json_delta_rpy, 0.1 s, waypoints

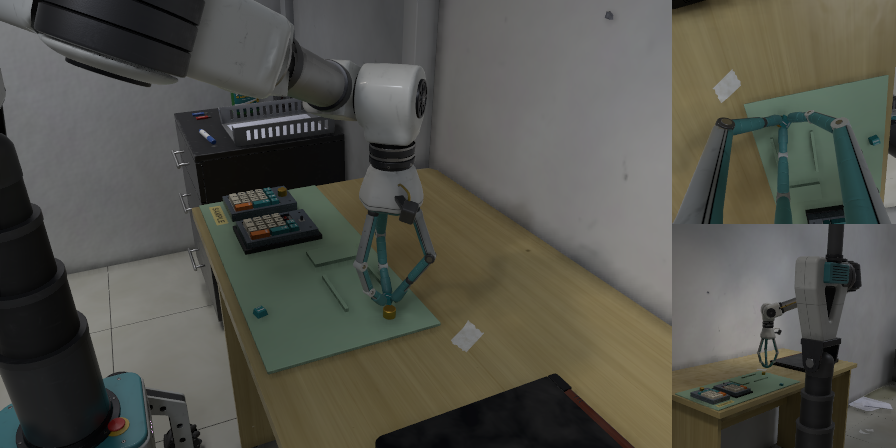R 534 -368 57, 0 -2 -100, -75 67 -1, 12, tips 0 -10 198, 12 6 199, -12 5 199. Base. Camera 222 -960 528, 32 82 -47, 93 -37 -2

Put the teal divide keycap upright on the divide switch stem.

{"arm": {"position": {"x": -8.0, "y": 71.9, "z": 5.6}, "rotation": {"roll": -1.8, "pitch": 1.7, "yaw": 8.5}, "grip": 0.00, "thumb": {"thumb_x": 0.0, "thumb_y": 1.5, "thumb_z": -0.4}, "index": {"index_x": -5.4, "index_y": -1.7, "index_z": -2.2}, "middle": {"middle_x": 5.4, "middle_y": -0.6, "middle_z": -0.8}}, "base": {"forward": -0.5, "left": 0.3, "turn_left": 0.0}}
